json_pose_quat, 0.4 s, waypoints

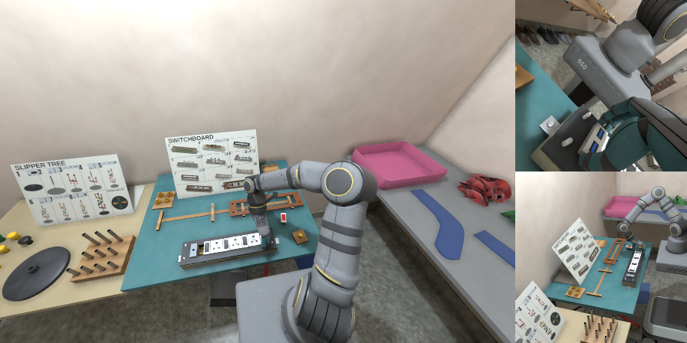R 310 70 60, -1 0 -100, -100 -2 1, 41, tips 13 13 104, 17 66 105, 3 66 105. Base. Head -10 44. Camera 20 144 695, 71 -12 -69, -17 -98 0
{"arm": {"position": [0.310, 0.070, 0.060], "rotation": [0.004, 0.713, -0.701, -0.004], "gripper": 0.041, "thumb": [0.013, 0.013, 0.104], "index": [0.017, 0.066, 0.105], "middle": [0.003, 0.066, 0.105]}, "base": [0.000, 0.000, 0.000], "head": [-0.173, 0.766]}

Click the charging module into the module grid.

{"arm": {"position": [0.310, 0.070, 0.049], "rotation": [0.004, 0.713, -0.701, -0.003], "gripper": 0.026, "thumb": [0.016, 0.044, 0.095], "index": [0.017, 0.046, 0.101], "middle": [0.003, 0.055, 0.102]}}
